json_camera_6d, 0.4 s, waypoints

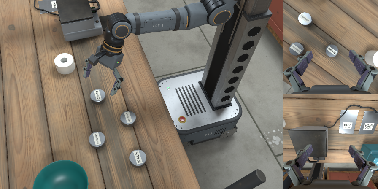R -321 -440 1242, -2 57 82, -29 -79 54, 106. L -147 -31 1064, -34 78 53, -81 -53 25, 106. Camera 940, 2 -57 -82
{"right": {"position": [-0.321, -0.440, 1.242], "rotation": [-0.956, 0.230, -0.181, -0.292, -0.790, 0.539], "gripper": 0.106}, "left": {"position": [-0.147, -0.031, 1.064], "rotation": [-0.473, 0.342, -0.812, -0.813, -0.525, 0.253], "gripper": 0.106}}

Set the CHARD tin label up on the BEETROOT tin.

{"right": {"position": [-0.321, -0.440, 1.242], "rotation": [-0.956, 0.230, -0.182, -0.292, -0.790, 0.540], "gripper": 0.106}, "left": {"position": [-0.154, -0.028, 1.074], "rotation": [-0.584, 0.224, -0.781, -0.727, -0.572, 0.379], "gripper": 0.106}}
